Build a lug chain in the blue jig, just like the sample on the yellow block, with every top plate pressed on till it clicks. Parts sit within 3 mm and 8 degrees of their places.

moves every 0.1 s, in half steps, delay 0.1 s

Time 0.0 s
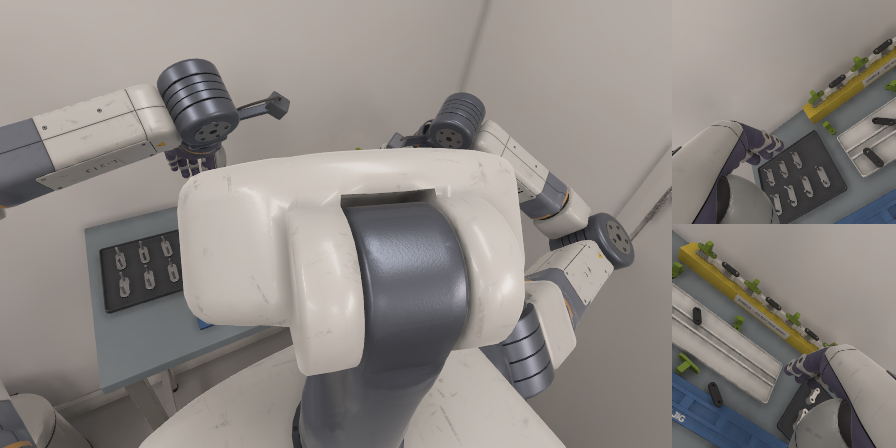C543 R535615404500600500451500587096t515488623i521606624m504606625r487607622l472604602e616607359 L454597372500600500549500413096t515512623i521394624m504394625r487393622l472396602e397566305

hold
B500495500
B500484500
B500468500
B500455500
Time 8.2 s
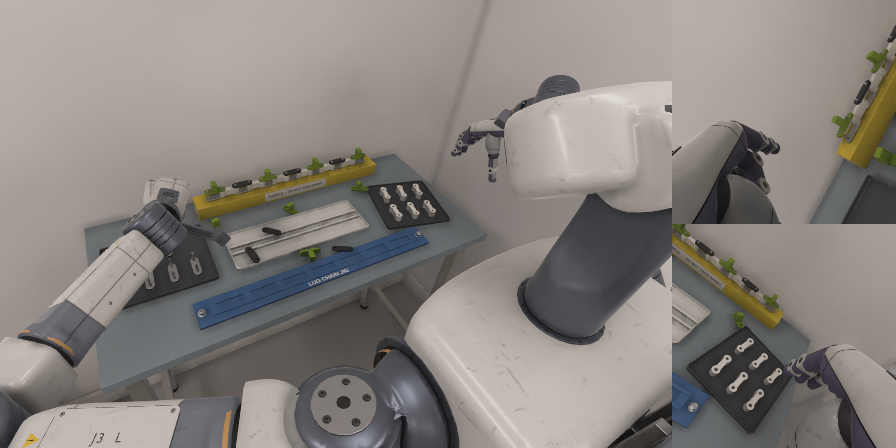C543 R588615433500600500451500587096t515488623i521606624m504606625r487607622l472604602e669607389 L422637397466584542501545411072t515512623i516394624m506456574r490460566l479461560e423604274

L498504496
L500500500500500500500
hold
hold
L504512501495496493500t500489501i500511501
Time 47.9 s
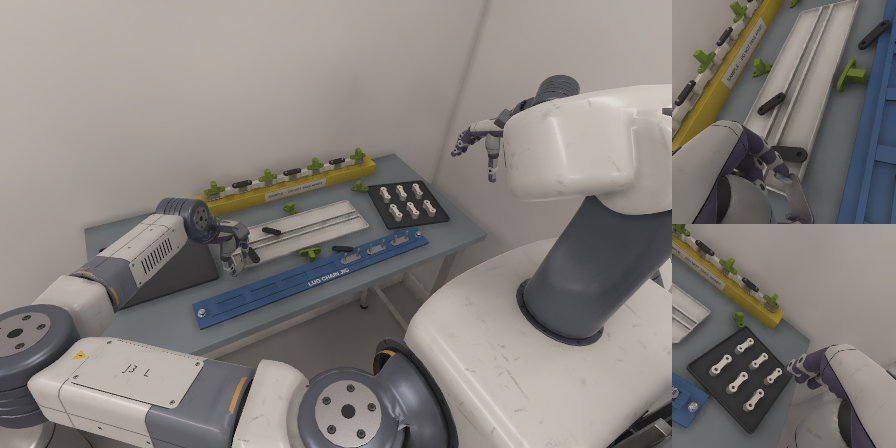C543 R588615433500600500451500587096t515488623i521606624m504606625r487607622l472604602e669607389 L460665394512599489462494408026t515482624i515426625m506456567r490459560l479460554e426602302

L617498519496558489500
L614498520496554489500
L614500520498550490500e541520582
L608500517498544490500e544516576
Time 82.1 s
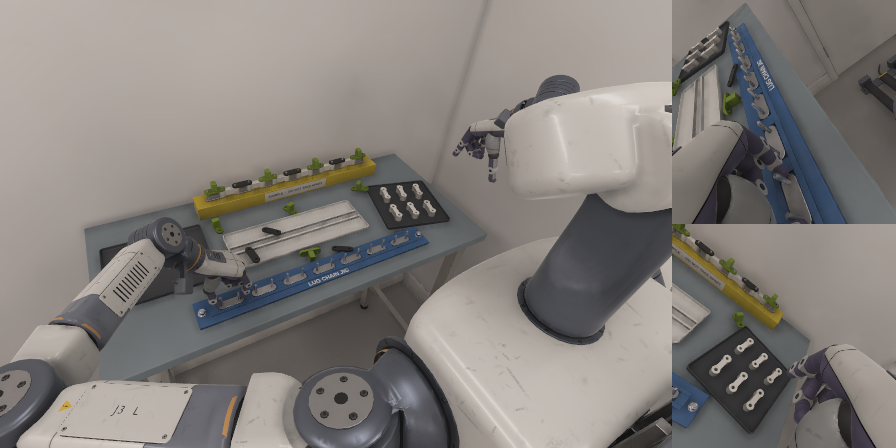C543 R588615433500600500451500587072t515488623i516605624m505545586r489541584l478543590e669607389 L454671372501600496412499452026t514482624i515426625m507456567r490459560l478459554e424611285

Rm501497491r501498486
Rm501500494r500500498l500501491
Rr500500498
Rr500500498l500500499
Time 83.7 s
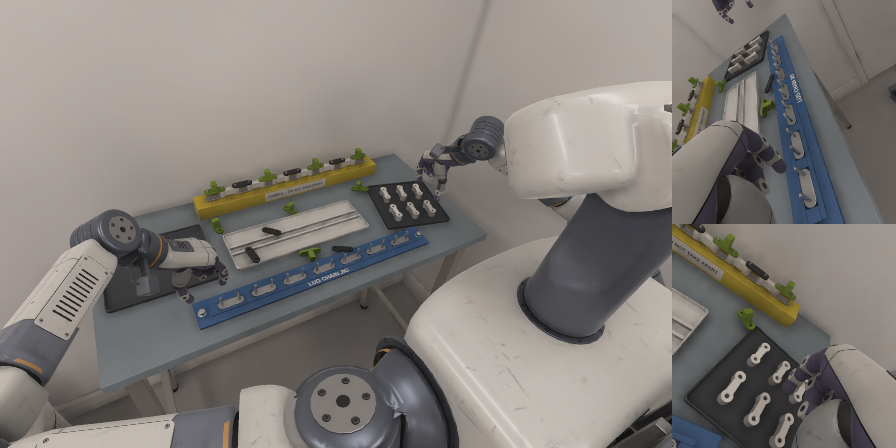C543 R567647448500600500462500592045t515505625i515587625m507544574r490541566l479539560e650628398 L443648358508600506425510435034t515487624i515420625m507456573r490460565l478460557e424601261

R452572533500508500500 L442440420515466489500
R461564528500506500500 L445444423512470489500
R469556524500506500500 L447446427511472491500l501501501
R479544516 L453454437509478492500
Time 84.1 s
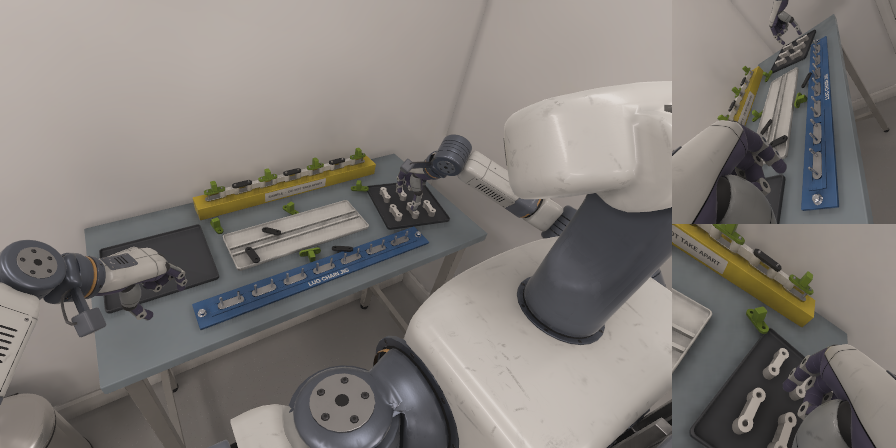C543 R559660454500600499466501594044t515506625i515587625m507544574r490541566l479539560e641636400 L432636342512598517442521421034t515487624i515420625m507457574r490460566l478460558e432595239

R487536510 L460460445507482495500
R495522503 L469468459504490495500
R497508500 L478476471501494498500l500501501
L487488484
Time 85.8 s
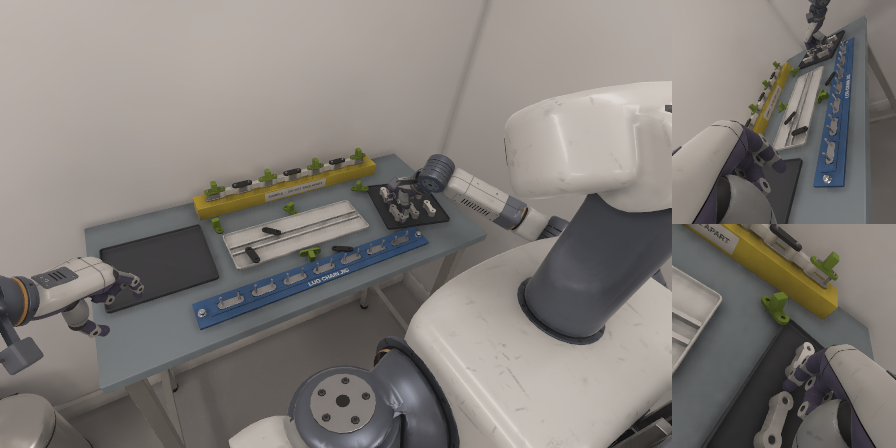C543 R556673458500600500466500594044t515506625i515587625m507544574r490541566l479539560e638641398 L424628332513597522451526417034t515487624i515420625m507457574r490460566l478461560e437592230

hold
Rt500504500i500495500
hold
Ri500495500
Rt500503500i500495500
Rt500503500i500495500
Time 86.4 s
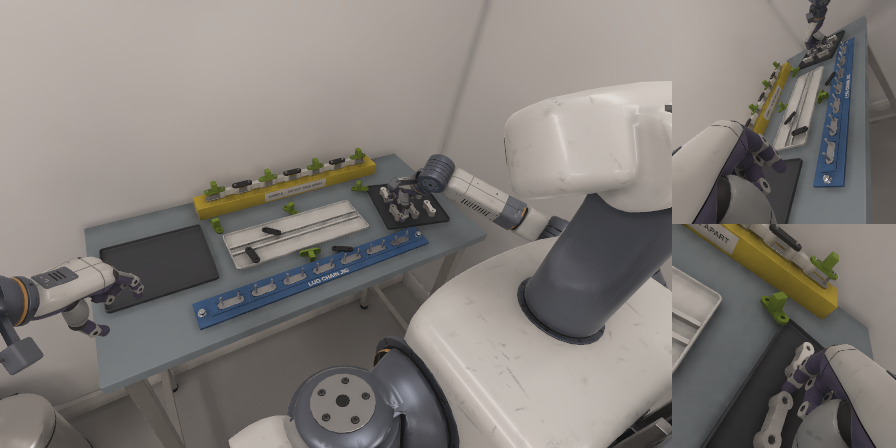C543 R556673458500600500466500594038t515509625i515582625m507544574r490541566l479539560e638641398 L424628332513597522451526417034t515487624i515420625m507457574r490460566l478461560e437592230

Rt500503500i500495500
Rt500502500i500498500
Rt500506500i500494500m500500498r500500498l500500498
Rt500508499i501492499m500500497r500500497l501500497
Rt501510499i501491499m500500497
Ri501491499m500500497r500500497l501501497
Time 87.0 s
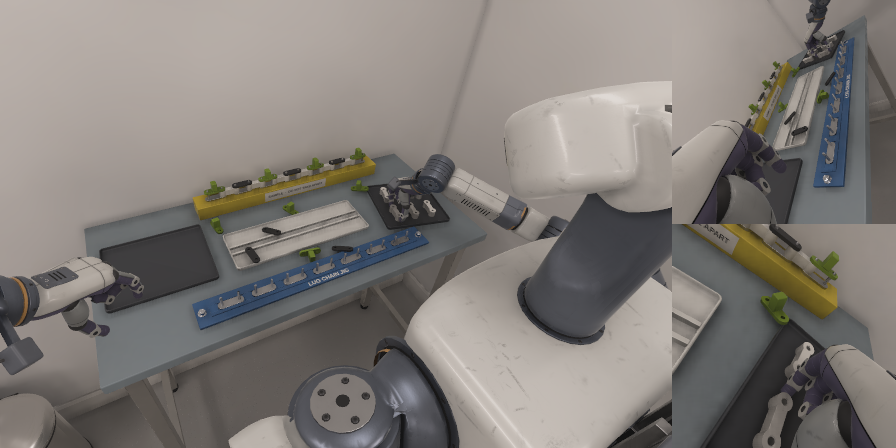C543 R556673458500600500466500594035t515511624i515579625m507544572r490541563l479539558e638641398 L424628332513597522451526417034t515487624i515420625m507457574r490460566l478461560e437592230

Rm500500497r500500497
Rm500500497l500500498
Rm500500497r500500497l500500498
hold
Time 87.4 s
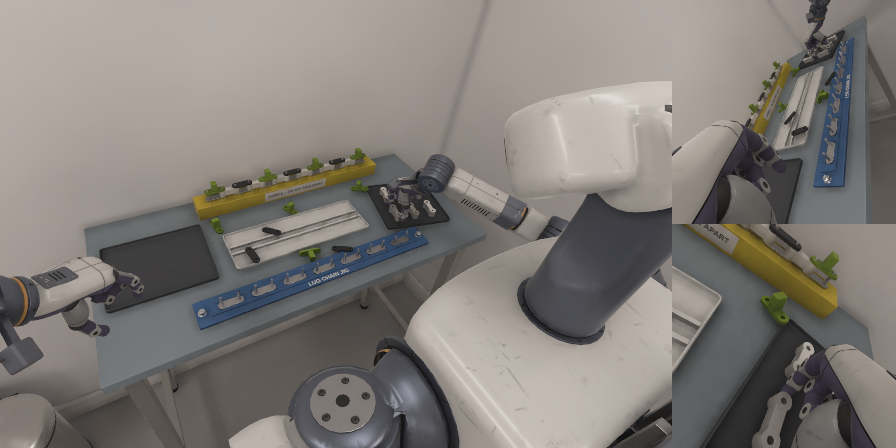C543 R556673458500600500466500594035t516511624i515579625m507544568r490540560l479540555e638641398 L424628332513597522451526417034t515487624i515420625m507457574r490460566l478461560e437592230

R500498500t500509499m500500497r500501497l500501498
R495486496
R489474491m500500497l500501498
R471470476500492500500m500501498r500501498
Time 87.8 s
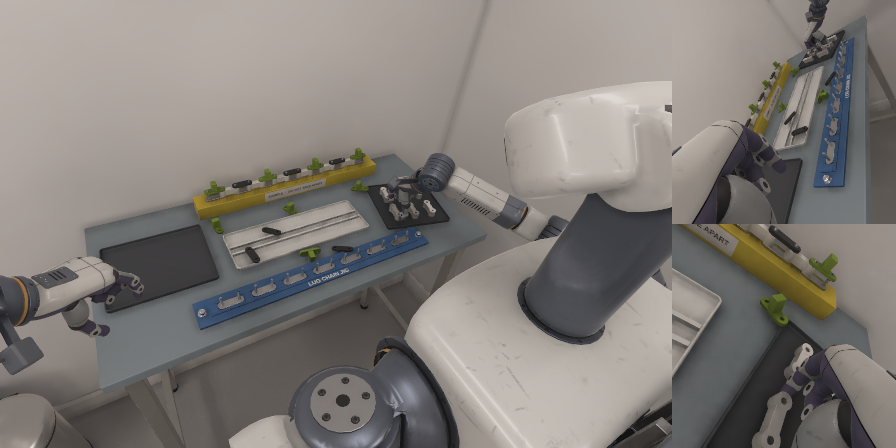C543 R555671457500600500466500594035t515511624i515579625m507544565r490541557l479541552e637640399 L424628332513597522451526417034t515487624i515420625m507457574r490460566l478461560e437592230

R452474460500482500500 L500500500
R434482442500472500500
R420488433500464500500t500509500i501491499m500500499r499501499l500501499e465504510
R411490426500458500500e458504512 Le499508502
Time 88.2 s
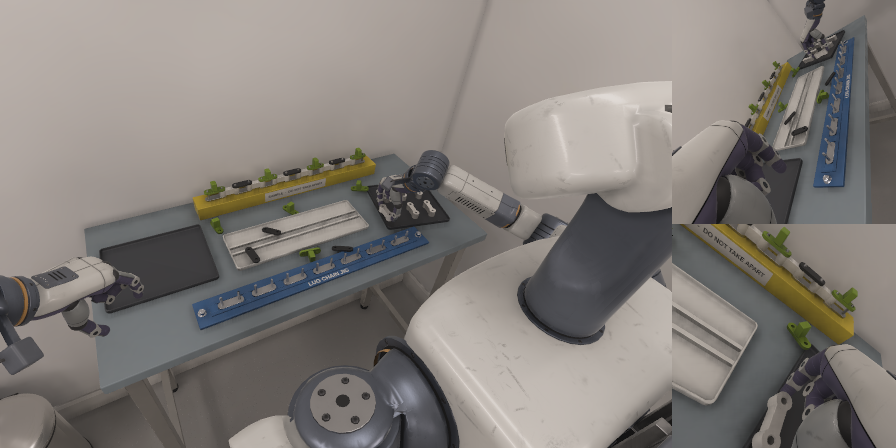C543 R543666446500600500450500586035t515511624i515579625m507545563r490542556l478541551e632641401 L424628332513597522451526417034t515487624i515420625m507457574r490460566l478461560e437592230

R411490426500454500500
R411492423500450500500
R411492423500448500500
R413492427499448502500
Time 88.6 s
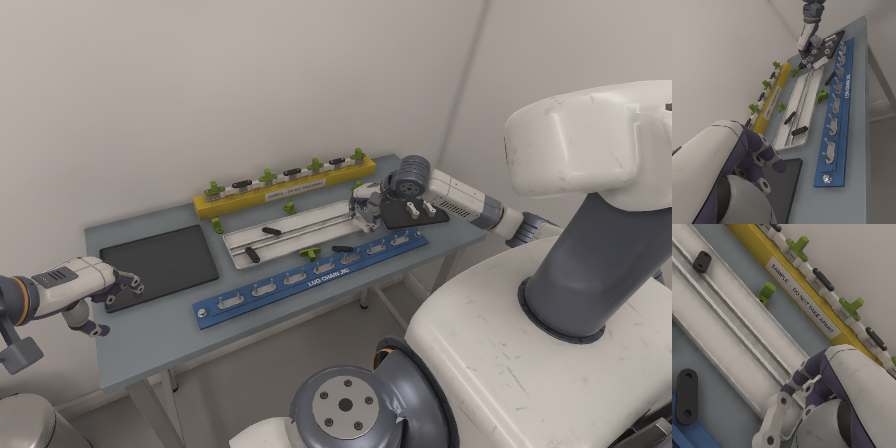C543 R525665431501600501424500565035t515511624i515579625m507545562r490543555l478542551e621642403 L424628332513597522451526417034t515487624i515420625m507457574r490460566l478461560e437593230

R409492424499446502500
R411492426500446500500
R411490423500444500500
R412490424499446502500
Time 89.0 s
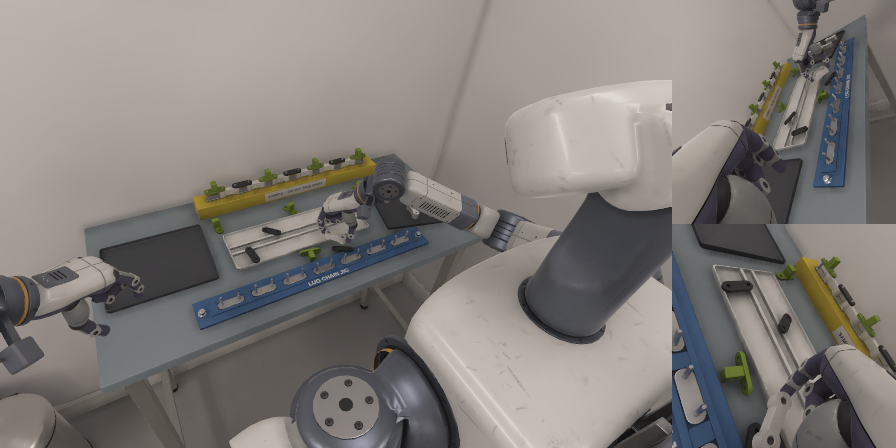C543 R506663415501600501405501531035t515511624i515579625m507545562r490543555l478542551e607642405 L424628332513597522451526417034t515487624i515420625m507457574r490460566l478461560e437593230

R411490426499446502500
R413492427500448500500
R409492424500448500500
R412492424499450502500
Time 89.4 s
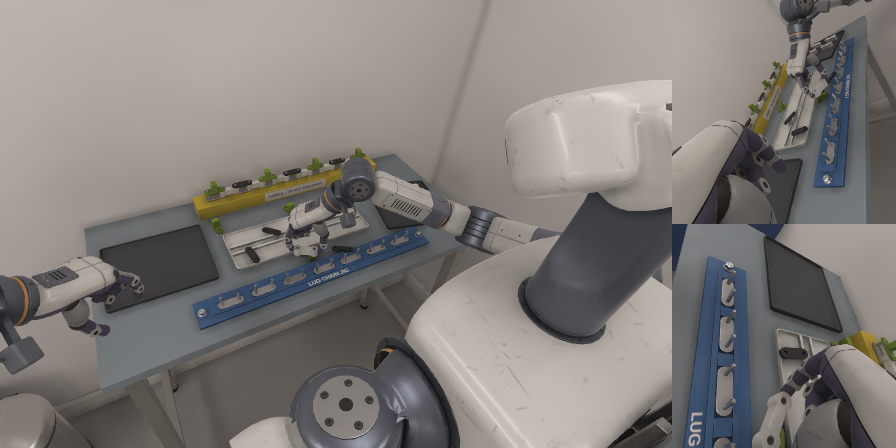C543 R488661400501600501400501493035t515511624i515579625m507545562r490543555l478542551e588640404 L424628332513597522451526417034t515487624i515420625m507457574r490460566l478461560e437593230

R412492424499452502500
R414492425499456502500
R422494432500462500500
R431498442500470500500
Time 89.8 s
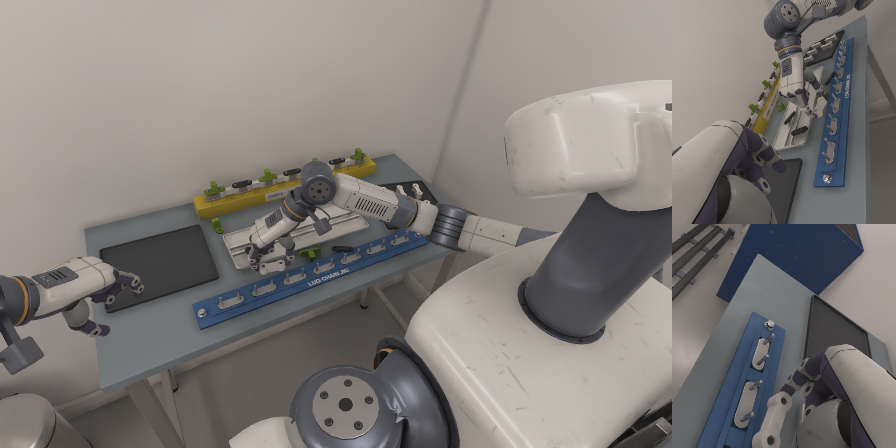C543 R470660385501600500407501462035t515511624i515579625m507545562r490543555l478542551e569636399 L424628332513597522451526417034t515487624i515420625m507457574r490460566l478461560e437593230

R445504451500476500500e441472480
R463512469500486503500e469472497
R480518483e488478505
R491514492
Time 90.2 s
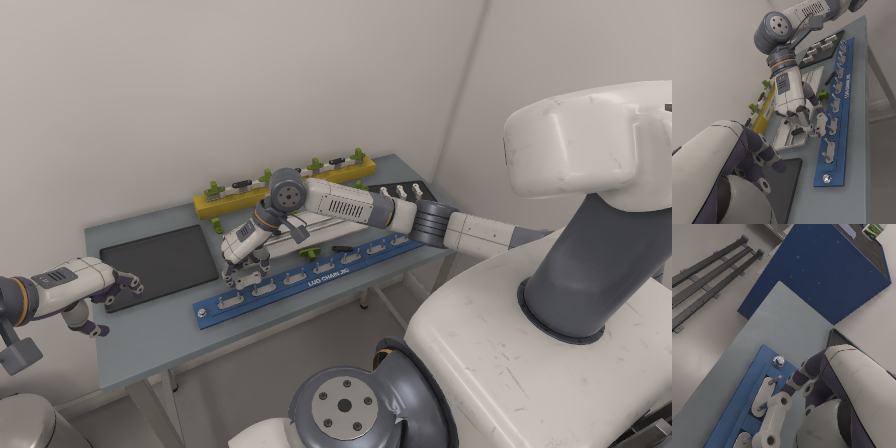C543 R462662377500600501413501451035t515511624i515579625m507545562r490543555l478542551e561631397 L424629332513597522451526417034t515487624i515420625m507457574r490460566l478461560e437593230

R497504497
hold
hold
hold
R502504501498500499500e502496504
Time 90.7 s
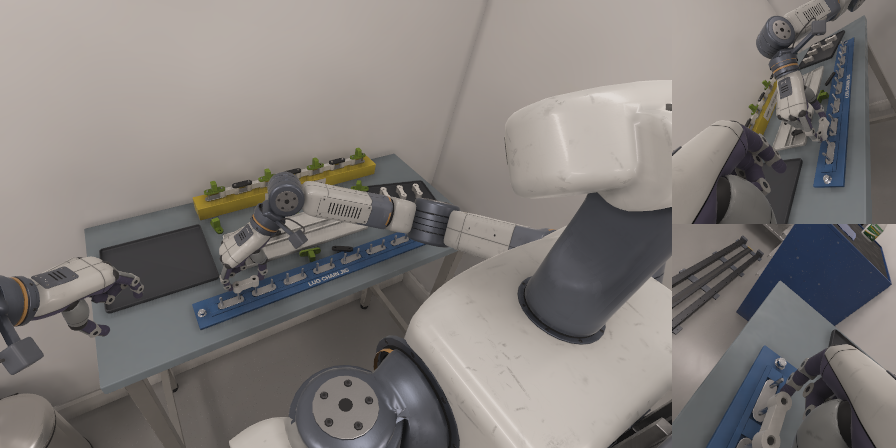C543 R461663377500600500412500452035t515511624i515579625m507545562r490543555l478542551e561630397 L424628332513597522451526417034t515487624i515420625m507457574r490460566l478461560e437593230

R503508503496500499500t501510499i500491499r500501500e502492507
R500512503e502492507
R499514502e502494504
R500518500
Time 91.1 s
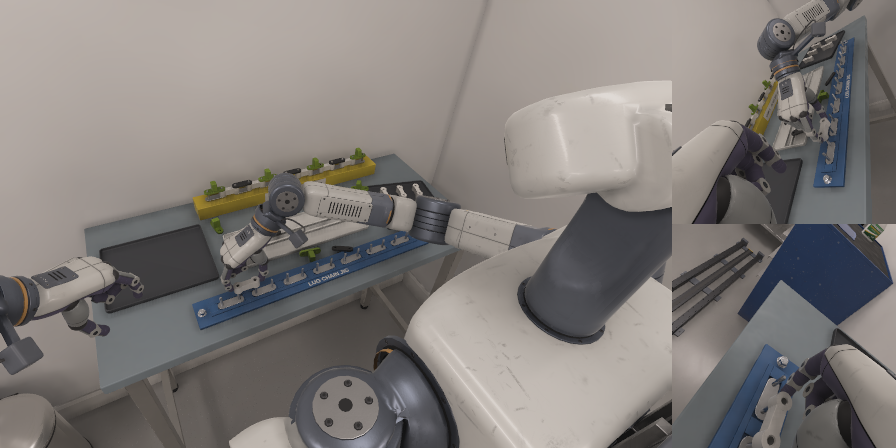C543 R461664377500600499413500452035t515511624i515579625m507545562r490543556l478542551e561629398 L424628332513597522451526417034t515487624i515420625m507457574r490460566l478461560e437593230

R500518500
R501522498
R500520500
R500518500
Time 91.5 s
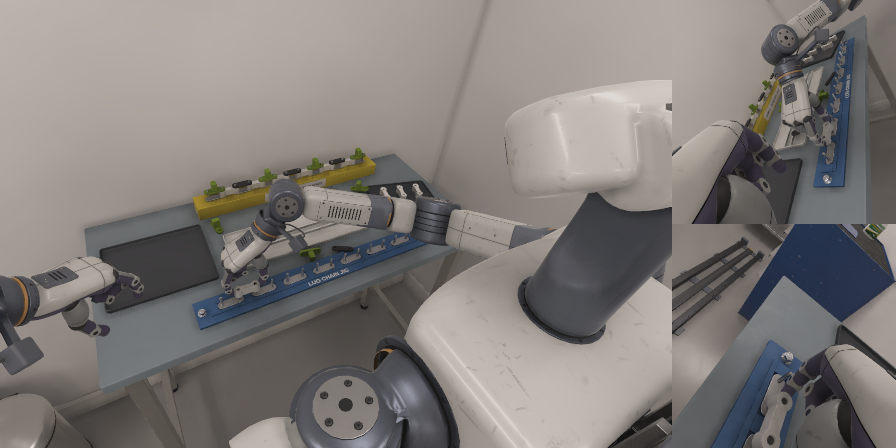C543 R461668377500600499412500452035t515511624i515579625m507545562r490543556l478542551e562631397 L424628332513597522451526417034t515487624i515420625m507457574r490460566l478461560e437593230

R500516500
hold
hold
hold
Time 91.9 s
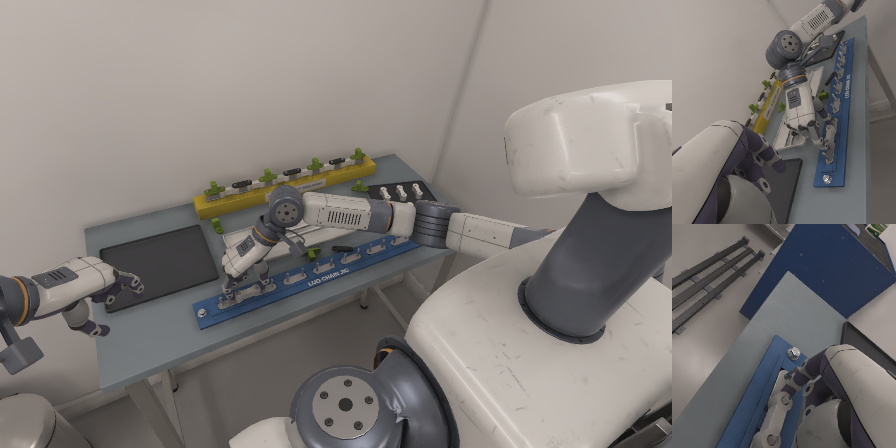C543 R461671377500600499412500452036t515511624i514579625m507545562r490543556l478542551e562632397 L424628332513597522451526417034t515487624i515420625m507457574r490460566l478461560e437593230

Rt500504500i500495500
Rt500499500i500499500
Rt500498500i500502500
Rt500496500i500504500
Rt500494500i500508500m500499503r500499502l500499501
Rt500495500m500499507r500496504l501497503
Rt500499500i501504500m500499509r500499505l500499504
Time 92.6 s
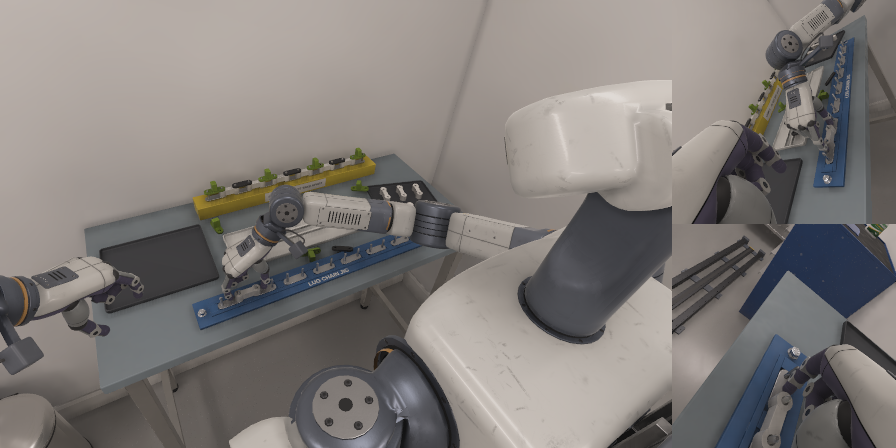C543 R461671377500600499412500452045t515505624i514586625m507544565r490542557l478541552e562632397 L424628332513597522451526417034t515487624i515420625m507457574r490460566l478461560e437593230

Rr500499503l501499503
R500492500m500500505r500500506l501499506
R502476501
R508458509500504500500r500500505
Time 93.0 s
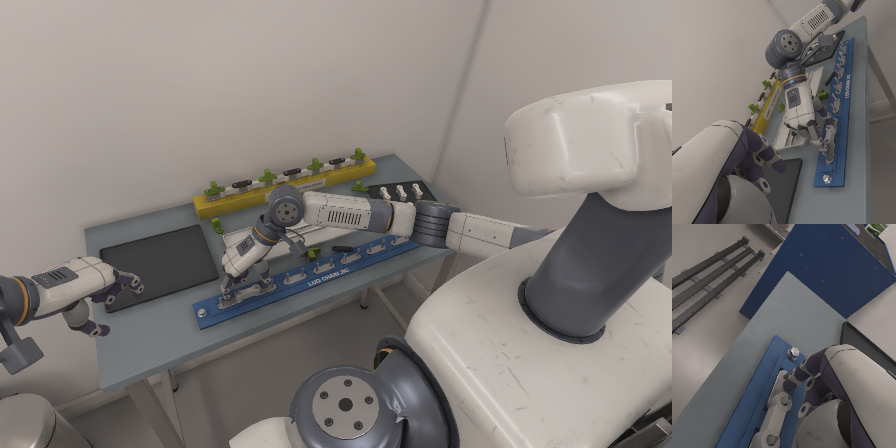C543 R462669377500600499412500452044t515506624i515587625m507543573r490540564l479539558e562631397 L424628332513597522451526417034t515487624i515420625m507457574r490460566l478461560e437593230

R520446522500512500500r500500502
R541450545501522498500
R560466568500532500500
R574484583498538499500e586496543
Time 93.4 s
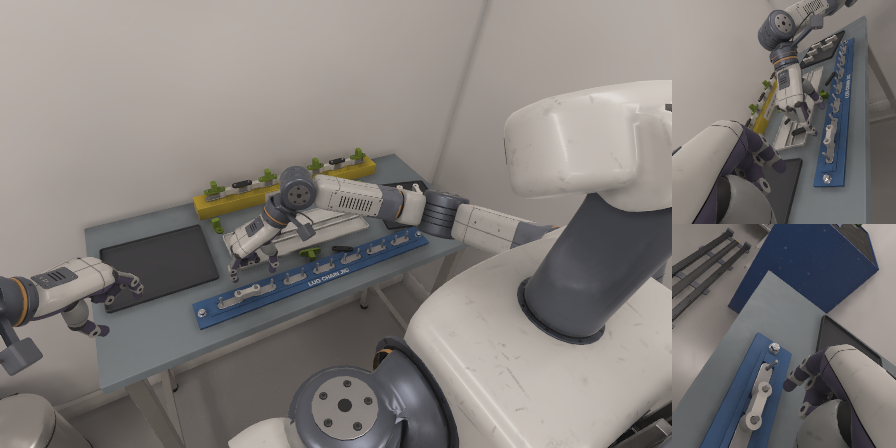C543 R469660385500600499407500465044t515506624i515587625m507543574r490540566l479539559e570628404 L424628332513597522451526417034t515487624i515420625m507457574r490460566l478461560e437593230

R580496588498542499500
R580498588501544498500
R580500588501548498500
R579500587500548500500
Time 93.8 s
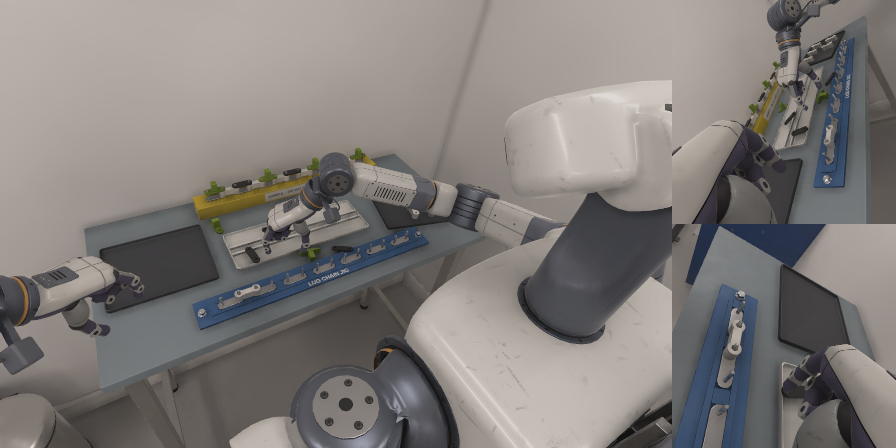C543 R485659404500600499400500496044t515506624i515587625m507543574r490540566l479539559e589629410 L424628332513597522451526417034t515487624i515420625m507457574r490460566l478461560e437593230

R577502585500550500500
R579502590501552498500
R580500588501552498500
R580500588501552498500e570490504
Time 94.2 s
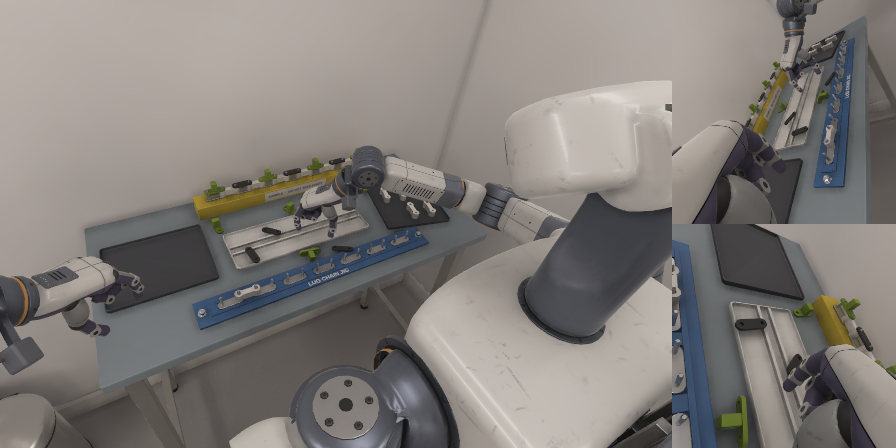C543 R501659422500600499405500531044t515506624i515587625m507543574r490540566l479539559e606629412 L424628332513597522451526417034t515487624i515420625m507457574r490460566l478461560e437593230

R579500587501552498500
R579500590501552498500
R580500588500552500500
R580502588500552500500
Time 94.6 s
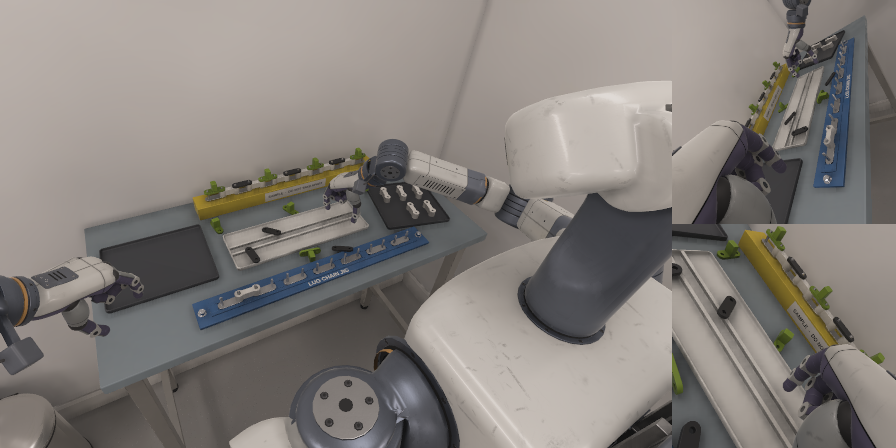C543 R518659440499600499423500564044t515506624i515587625m507543574r490540566l479539559e618627412 L424628332513597522451526417034t515487624i515420625m507457574r490460566l478461560e437593230

R579502587501550498500
R579500587501548498500
R579500587501546498500e530484499
R577500585500542500500
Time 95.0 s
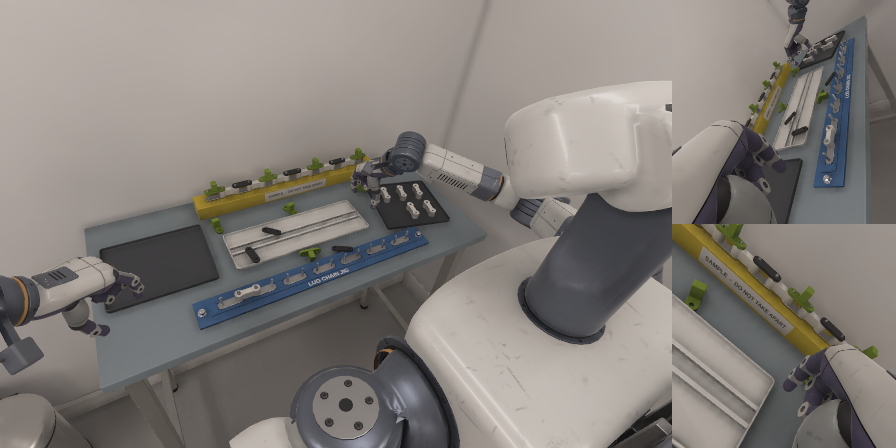C543 R534659458500600500450500586044t515506624i515587625m507543574r490540566l479539559e625626411 L424628332513597522451526417034t515487624i515420625m507457574r490460566l478461560e437593230

R574502583500538500500
R568508575501534498500
R554516561501528498500
R539522543501520498500
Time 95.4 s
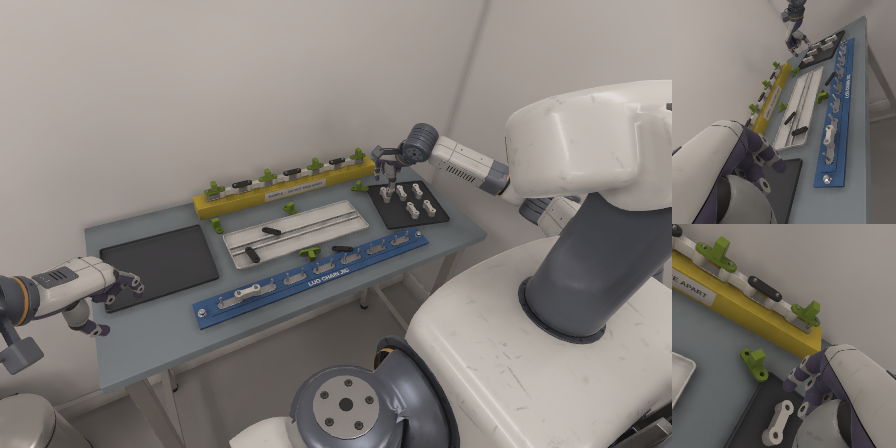C543 R548661473500600500472500596044t515506624i515587625m507543574r490540566l479539559e628624410 L424628332513597522451526417034t515487624i515420625m507457574r490460566l478461560e437593230

R522528524
R509524511500504500500
R503514503
hold
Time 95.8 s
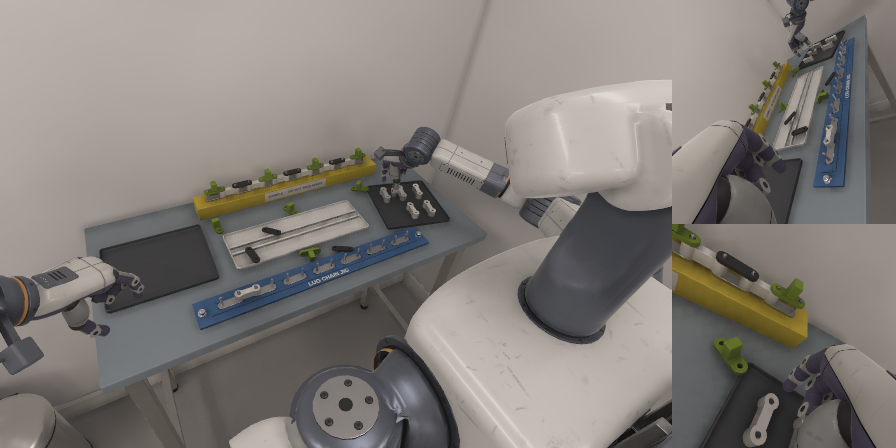C543 R551665476500600500477500597044t515506624i515587625m507543574r490540566l479539559e629626410 L424628332513597522451526417034t515487624i515420625m507457574r490460566l478461560e437593230

R498500499
hold
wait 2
R496510507
R496520515
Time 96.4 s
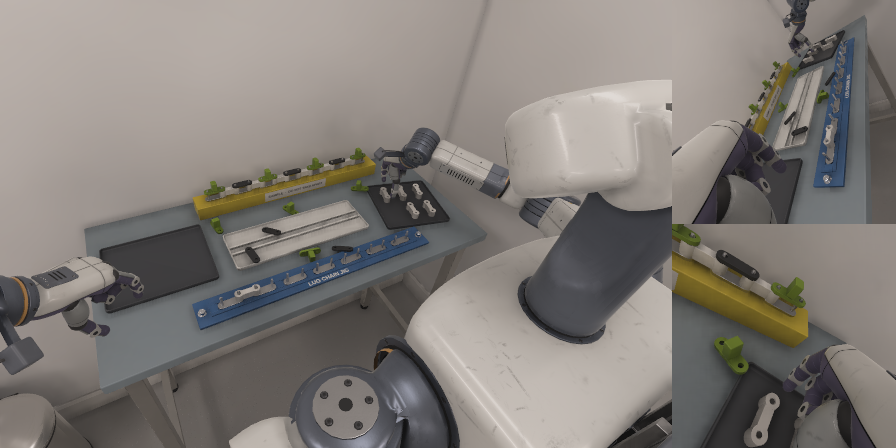C543 R551666477500600500477500597044t515506624i515587625m507543574r490540566l479539559e628626410 L424628332513597522451526417034t515487624i515420625m507457574r490460566l478461560e437593230

R495528512
R499530504
R500528500
R500522500
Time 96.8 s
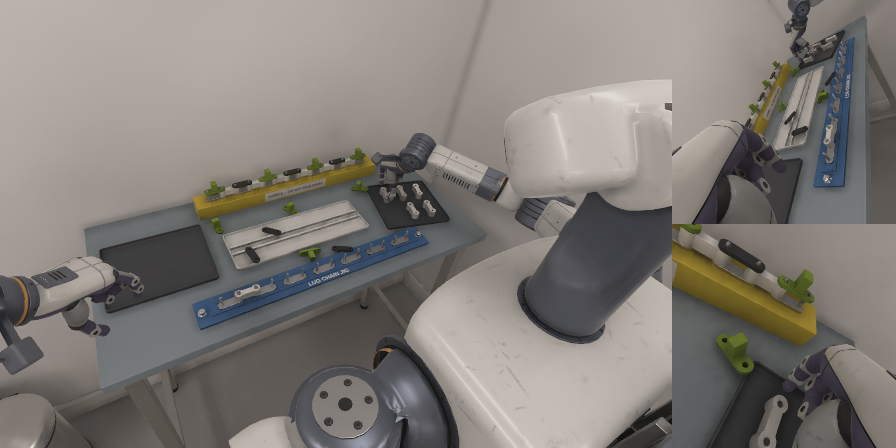C543 R550671478500600500477500597044t515506624i515587625m507543574r490540566l479539559e627628409 L424628332513597522451526417034t515487624i515420625m507457574r490460566l478461560e437593230

R500512500
hold
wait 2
Rt500505500i500495500
hold
